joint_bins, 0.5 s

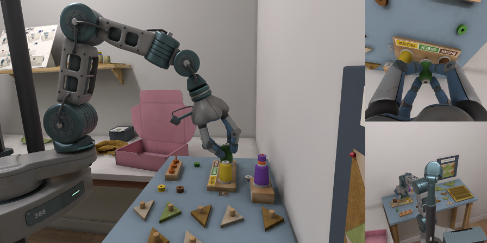R joints -56 36 8 112 -1 38 -48, 567 284 86, 36 14 -92, 34 90 26, 29, tips 0 -24 157, 23 0 158, 0 24 157, -25 0 158. Torso joints 522. Base. Camera 715 -367 301, -38 90 -20, 92 38 -5

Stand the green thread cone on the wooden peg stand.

128 128 132 132 128 120 128 21 128 128 128 128 128 128 128 128 128 128 128 128 128 128 128 128
